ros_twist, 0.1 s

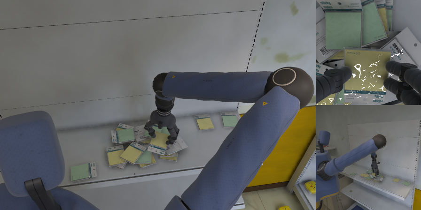R 668 -43 98, 6 8 -99, 7 -99 -8, 52, tips 0 -38 176, 15 37 178, -15 37 178. Base. Camera -138 -337 1082, 69 27 -67, 35 -94 -1

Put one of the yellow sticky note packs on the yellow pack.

twist: {linear: {x: 0.114, y: -0.084, z: 0.002}, angular: {x: 0.05, y: 0.06, z: -1.38}}
gripper: {position: 0.037}
thumb: {thumb_x: 0.000, thumb_y: 0.000, thumb_z: 0.000}
index: {index_x: 0.000, index_y: 0.000, index_z: 0.000}
middle: {middle_x: 0.000, middle_y: 0.000, middle_z: 0.000}
cmd_vel: {linear: {x: 0.000, y: 0.000}, angular: {z: 0.00}}
